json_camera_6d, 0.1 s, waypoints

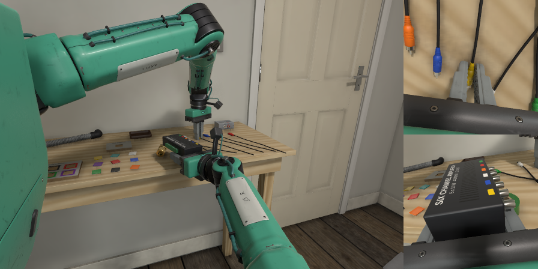R -55 58 721, -57 -19 80, 82 -16 54, 60. L -13 8 993, -1 95 31, -67 22 -71, 10. Camera 324, 0 -95 -31
{"right": {"position": [-0.055, 0.058, 0.721], "rotation": [-0.024, -0.969, -0.244, 0.824, -0.158, 0.545], "gripper": 0.060}, "left": {"position": [-0.013, 0.008, 0.993], "rotation": [0.742, 0.212, -0.636, -0.670, 0.225, -0.707], "gripper": 0.010}}

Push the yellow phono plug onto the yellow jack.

{"right": {"position": [-0.054, 0.058, 0.721], "rotation": [-0.023, -0.969, -0.247, 0.825, -0.158, 0.543], "gripper": 0.050}, "left": {"position": [-0.009, -0.012, 0.972], "rotation": [0.751, 0.208, -0.626, -0.660, 0.226, -0.717], "gripper": 0.000}}
